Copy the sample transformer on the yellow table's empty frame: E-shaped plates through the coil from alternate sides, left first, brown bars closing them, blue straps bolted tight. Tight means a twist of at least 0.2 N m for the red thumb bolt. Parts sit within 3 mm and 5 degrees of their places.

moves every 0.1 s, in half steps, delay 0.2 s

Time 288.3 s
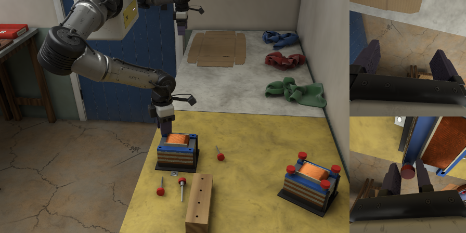C533 R484676501500600500534500406030e422587469 L504658703500600500487500401094e449627762

hold
hold
hold
hold
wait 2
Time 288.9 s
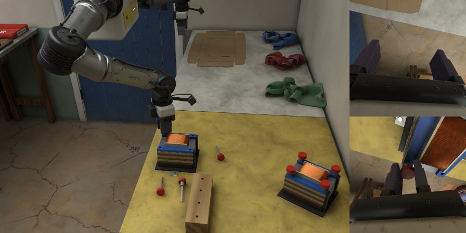C533 R484676501500600500534500406023e422587469 L504658703500600500487500401094e449627762

hold
R500500500500546500500
R500500500500592500500
R500500500500616500500
R500500500500616500500
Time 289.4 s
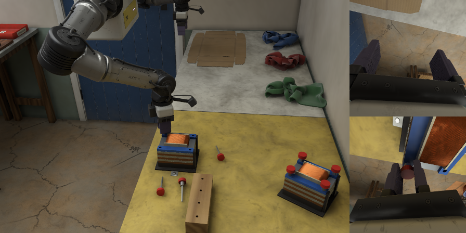C533 R484676501500600500504500400023e422587469 L504658703500600500487500401094e449627762

R500500500500616500500
R500500500500616500500
R500500500500616500500
R500500500500616500500
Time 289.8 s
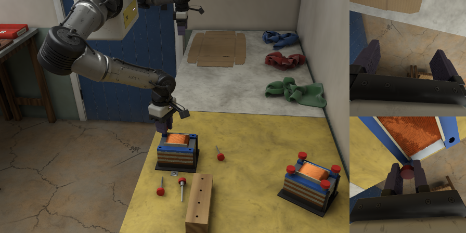C533 R484676501500600500429500430023e422587469 L504658703500600500487500401094e449627762

R500500500500616500500
R500500500500616500500
R501500502500616500500
R501500502500616500500
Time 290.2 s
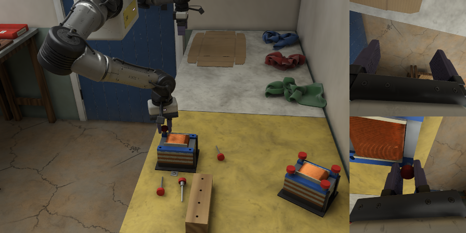C533 R484676501500600500400500505023e422587469 L504658703500600500487500401094e449627762

R501500502502616499500
R501500502502616499500
R501500502500616500500
R501500502500616500500
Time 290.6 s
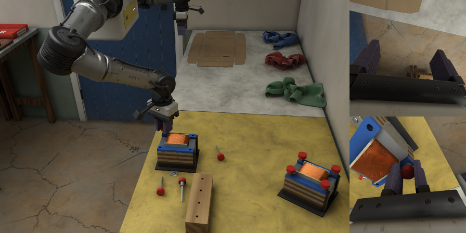C533 R484676501500600500436500577023e422587469 L504658703500600500487500401094e449627762

R500500500500616500500
R500500500502616499500
R500500500502618499500
R500500500500616500500
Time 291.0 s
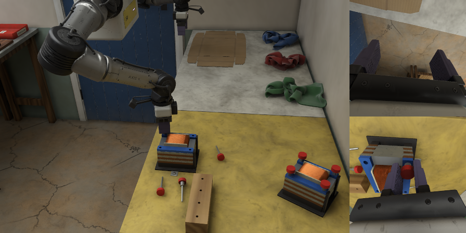C533 R484676501500600500513500599023e422587469 L504658703500600500487500401094e449627762

R500500500500616500500
R500500500500616500500
R500500500500616500500
R500500500500616500500
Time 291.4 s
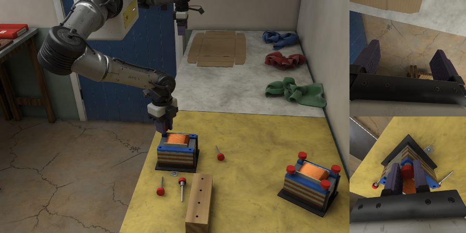C533 R484676501500600500582500557023e422587469 L504658703500600500487500401094e449627762

R500500500500616500500
R500500500500618500510
R500500500500616500507
R500500500500608500500
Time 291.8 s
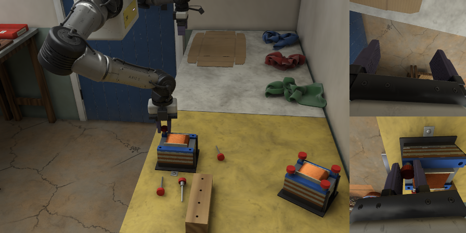C533 R484676501500600500598500478023e422587469 L504658703500600500487500401094e449627762

R500500500500570500500
R500500500500530500500
hold
hold
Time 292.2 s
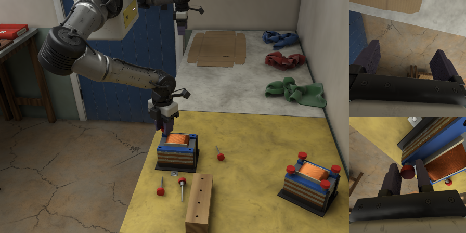C533 R484676501500600500574500432030e422587469 L504658703500600500487500401094e449627762

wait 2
R500500500500454500500
R500500500500408500500
R500500500500384500500
R500500500500384500500
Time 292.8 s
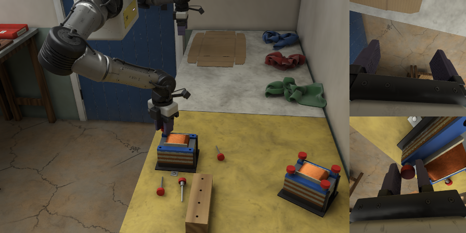C533 R484676501500600500586500449030e422587469 L504658703500600500487500401094e449627762

R500500500500384500500
R500500500500384500500
R500500500500384500500
R500500500500384500500
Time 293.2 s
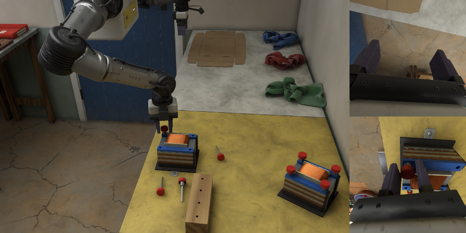C533 R484676501500600500596500529030e422587469 L504658703500600500487500401094e449627762

R500500500500384500500
R500500500500384500500
R500500500500384500500
R500500500500384500500
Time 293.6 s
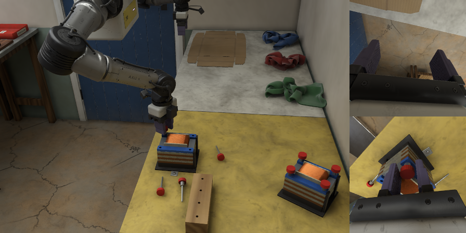C533 R484676501500600500544500590030e422587469 L504658703500600500487500401094e449627762

R500500500500384500500
R500500500500384500500
R500500500500384500500
R500500500500384500500
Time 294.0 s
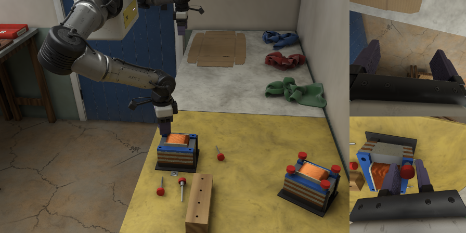C533 R484676501500600500463500593030e422587469 L504658703500600500487500401094e449627762

R500500500500382500500
R500500500500384500500
R500500500499384498500
R500500500499384498500
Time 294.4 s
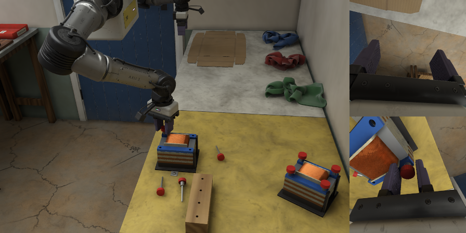C533 R484676501500600501406500535030e422587469 L504658703500600500487500401094e449627762

R500500500500384500500
R500500500500384500500
R500500500500384500500
R500498500499384498500
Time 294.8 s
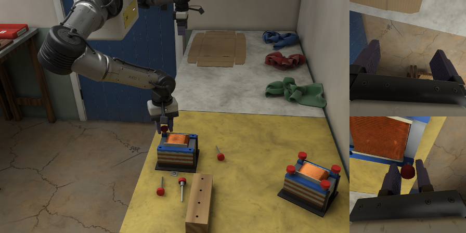C533 R484676501500600500411500455030e422587469 L504658703500600500487500401094e449627762

R500500500500384500500
R500500500500384500500
R500500500500384500500
R500500500500392500500
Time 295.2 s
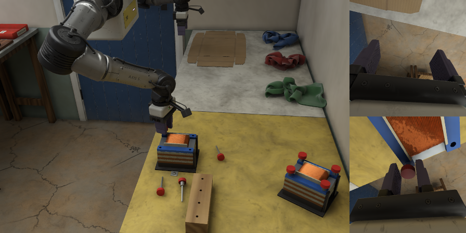C533 R484676501500600500472500404030e422587469 L504658703500600500487500401094e449627762

R500500500500430500500
R500500500500472500500
hold
R500500500500500500470
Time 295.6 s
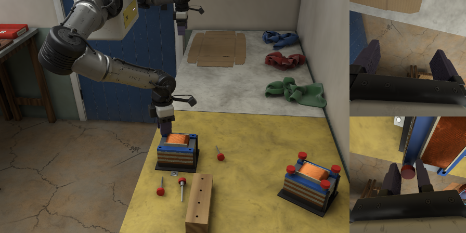C533 R484676501500600500533500406030e422587469 L504658703500600500487500401094e449627762

hold
hold
hold
R500500500
hold
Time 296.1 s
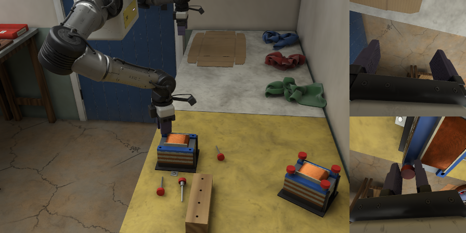C533 R484676501500600500534500406023e422587469 L504658703500600500487500401094e449627762

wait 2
R500500500500546500500
R500500500500592500500
R500500500500614500500
R500500500500616500500
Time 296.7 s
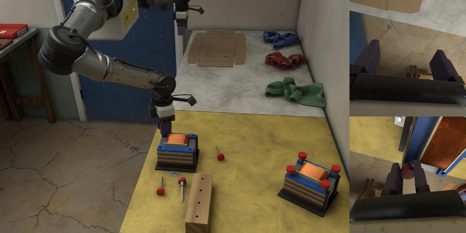C533 R484676501500600500514500401023e422587469 L504658703500600500487500401094e449627762

R500500500500616500500
R500500500500616500500
R500500500500616500500
R500500500500618500500
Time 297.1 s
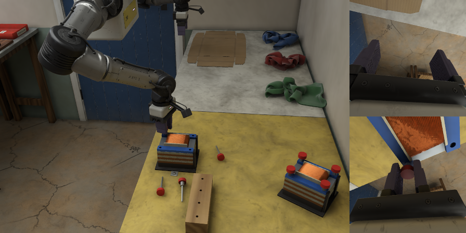C533 R484676501500600500437500422023e422587469 L504658703500600500487500401094e449627762

R500500500500618500500
R500500500500616500500
R500500500500616500500
R500500500500616500500
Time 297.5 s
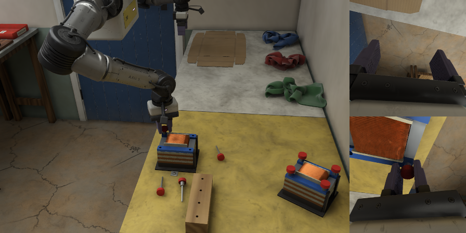C533 R484676501500600500400500495023e422587469 L504658703500600500487500401094e449627762

R500500500500616500500
R500500500500616500500
R500500500500616500500
R500500500500616500500
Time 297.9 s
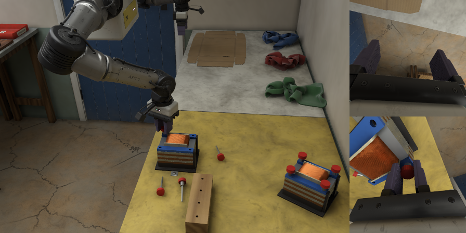C533 R484676501500600500429500570023e422587469 L504658703500600500487500401094e449627762

R500500500500616500500
R500500500500616500500
R500500500500616500500
R500500500500616500500
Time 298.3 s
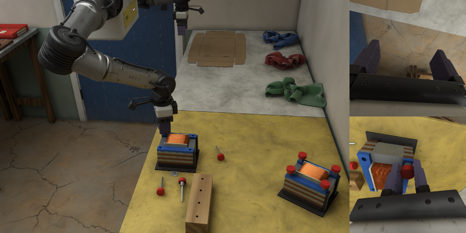C533 R484676501500600500503500600023e422587469 L504658703500600500487500401094e449627762

R500500500500618500500
R500500500500616500500
R500500500500616500500
R500500500500616500500
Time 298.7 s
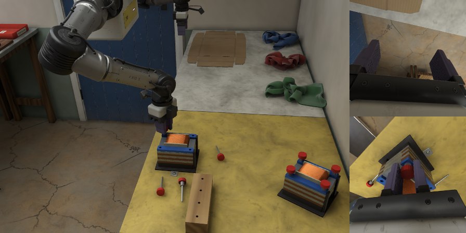C533 R484676501500600500576500565023e422587469 L504658703500600500487500401094e449627762

R500500500500618500500
R500500500500616500510
R500500500500616500507
R500500500500608500500
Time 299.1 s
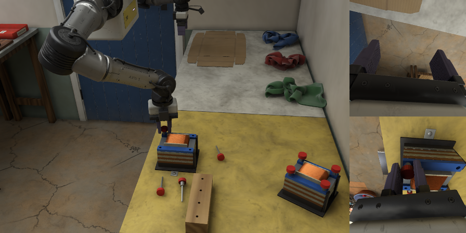C533 R484676501500600500599500488023e422587469 L504658703500600500487500401094e449627762

R500500500500570500500
R500500500500528500500
hold
hold
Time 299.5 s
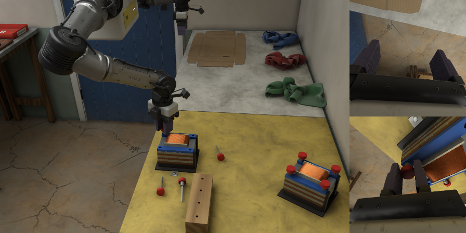C533 R484676501500600500574500433030e422587469 L504658703500600500487500401094e449627762

hold
hold
R500500500500454500500
R500500500500408500500
R500500500500386500500
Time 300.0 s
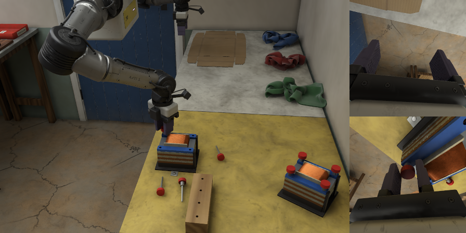C533 R484676501500600500581500441030e422587469 L504658703500600500487500401094e449627762

R500500500500384500500
R500500500500384500500
R500500500500384500500
R500500500500384500500
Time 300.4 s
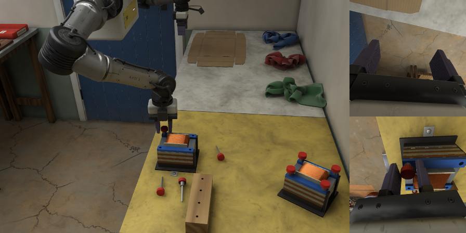C533 R484676501500600500598500519030e422587469 L504658703500600500487500401094e449627762

R500500500500384500500
R500500500500384500500
R500500500500384500500
R500500500500384500500
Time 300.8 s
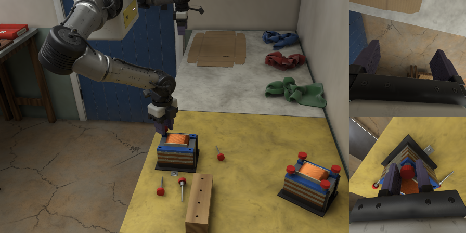C533 R484676501500600500553500585030e422587469 L504658703500600500487500401094e449627762

R500500500500384500500
R500500500500384500500
R500500500500384500500
R500500500500384500500
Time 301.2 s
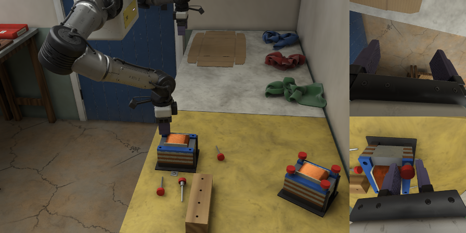C533 R484676501500600500473500596030e422587469 L504658703500600500487500401094e449627762

R500500500500384500500
R500500500500384500500
R500500500500384500500
R500500500500384500500
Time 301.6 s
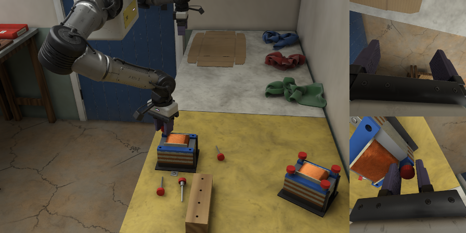C533 R484676501500600500411500545030e422587469 L504658703500600500487500401094e449627762

R500500500500386500500
R500500500500384500500
R500500500499384498500
R500500500499384498500
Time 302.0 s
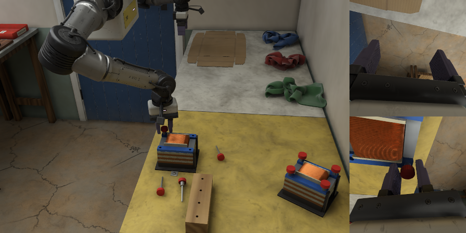C533 R484676501500600500406500465030e422587469 L504658703500600500487500401094e449627762

R500498500500384500500
R500500500500384500500
R500500500500384500500
R500500500500384500500
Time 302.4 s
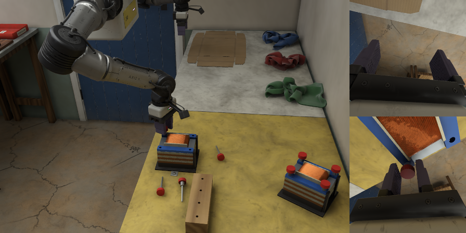C533 R484676501500600500463500407030e422586469 L504658703500600500487500401094e449627762

R500500500500392500500
R500500500500430500500
hold
R500500500500496500500
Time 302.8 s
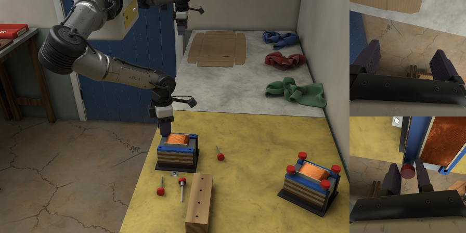C533 R484676501500600500532500405030e422586469 L504658703500600500487500401094e449627762

R500500500500500500470
hold
hold
hold
hold
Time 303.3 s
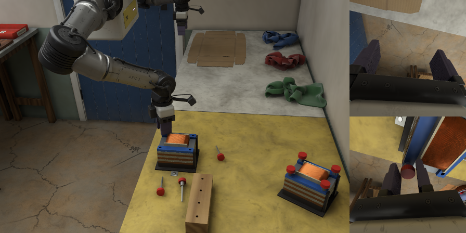C533 R484676501500600500534500406024e422586469 L504658703500600500487500401094e449627762

hold
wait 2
R500500500500546500500
R500500500500592500500
R500500500500614500500
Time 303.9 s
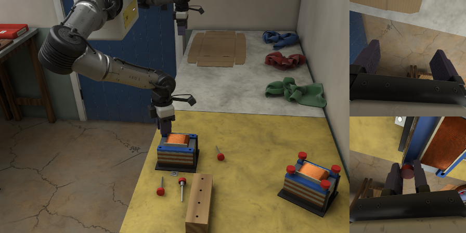C533 R484676501500600500523500403023e422586469 L504658703500600500487500401094e449627762

R500500500500616500500
R500500500500616500500
R500500500500616500500
R500500500500616500500
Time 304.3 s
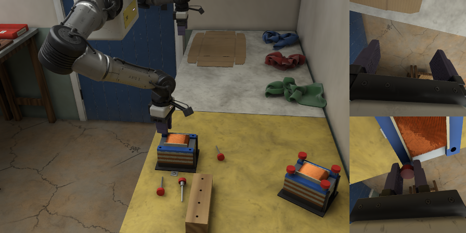C533 R484676501500600500445500417023e422586469 L504658703500600500487500401094e449627762

R500500500500618500500
R500500500500618500500
R500500500500616500500
R500500500500616500500
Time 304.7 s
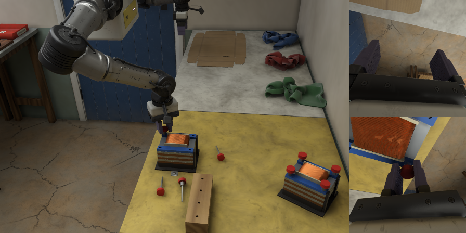C533 R484676501500600500401500484023e422586469 L504658703500600500487500401094e449627762

R500500500500616500500
R500500500500616500500
R500500500500616500500
R500500500500616500500
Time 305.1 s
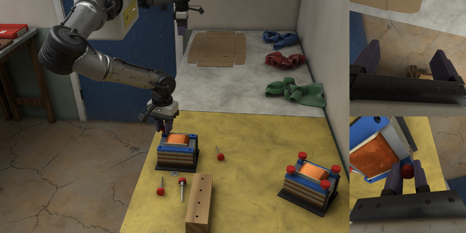C533 R484676501500600500422500562023e422587469 L504658703500600500487500401094e449627762

R500500500500616500500
R500500500500616500500
R500500500500616500500
R500500500500616500500
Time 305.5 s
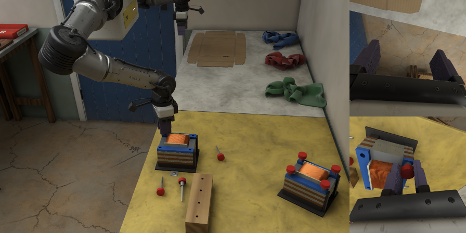C533 R484676501500600500492500600023e422587469 L504658703500600500487500401094e449627762

R500500500500616500500
R500500500500616500500
R500500500500616500500
R500500500500616500500
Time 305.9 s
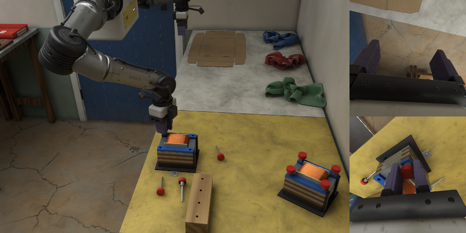C533 R484676501500600500569500573023e422587469 L504658703500600500487500401094e449627762

R500500500500616500500
R500500500500616500500
R500500500500616500510
R501500502500616500507
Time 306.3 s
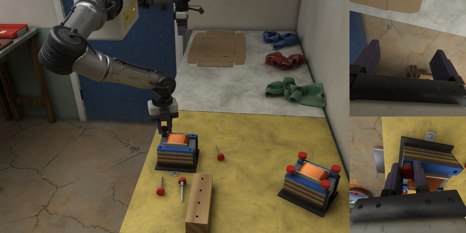C533 R484676501500600500600500499023e422587469 L504658703500600500487500401094e449627762

R501500502500608500500
R501500502500572500500
R500500500
hold
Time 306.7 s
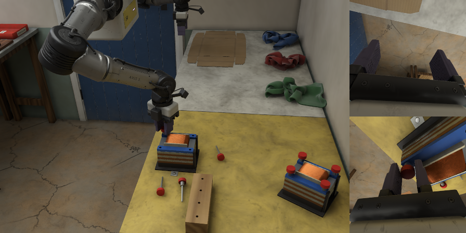C533 R484676501500600500575500434030e422587469 L504658703500600500487500401094e449627762

hold
hold
hold
R500500500500456500500
R500500500500412500500
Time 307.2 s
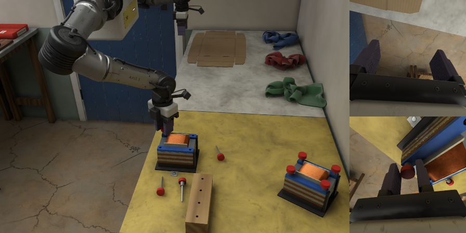C533 R484676501500600500574500433030e422587469 L504658703500600500487500401094e449627762

R500500500500390500500
R500500500500388500500
R500500500500386500500
R500500500500386500500
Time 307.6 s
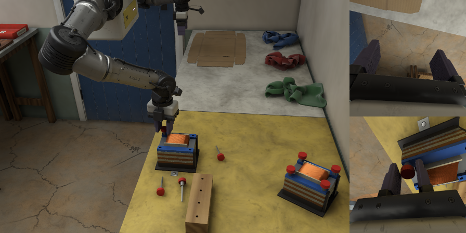C533 R484676501500600500599500485030e422587469 L504658703500600500487500401094e449627762

R500500500500386500500
R500500500500388500500
R500500500500388500500
R500500500500388500500
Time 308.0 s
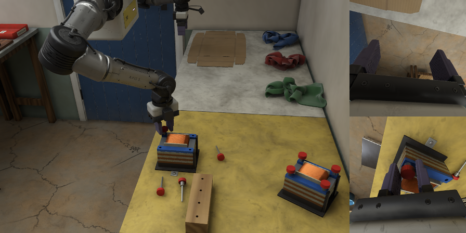C533 R484676501500600500579500562030e422587469 L504658703500600500487500401094e449627762

R500500500500388500500
R500500500500388500500
R500500500500388500500
R500500500500386500500
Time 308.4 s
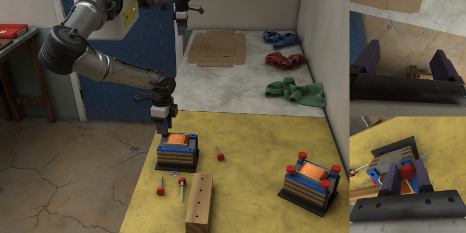C533 R484676501500600500511500599030e422587469 L504658703500600500487500401094e449627762

R500500500500388500500
R500500500500388500500
R500500500500388500500
R500500500500388500500
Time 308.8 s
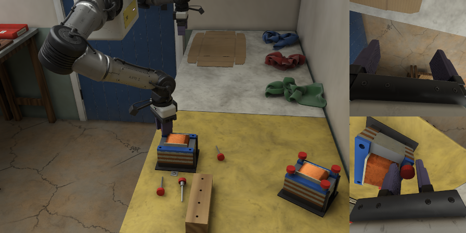C533 R484676501500600500435500576030e422586469 L504658703500600500487500401094e449627762

R500500500500386500500
R500500500500386500500
R500500500500388500500
R500500500500388500500
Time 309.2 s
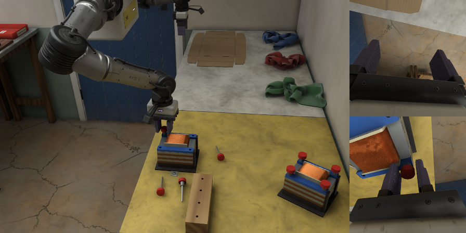C533 R484676501500600500400500506030e422586469 L504658703500600500487500401094e449627762

R500500500499388498500
R500500500499386498500
R500500500500388500500
R500500500500388500500
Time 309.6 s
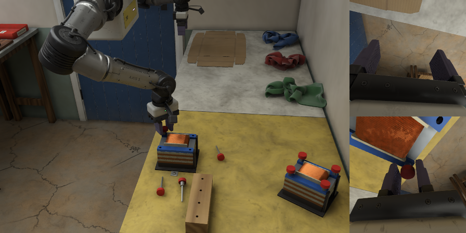C533 R484676501500600500426500433030e422586469 L504658703500600500487500401094e449627762

R500500500500388500500
R500500500500394500500
R500500500500432500500
R500500500500474500500
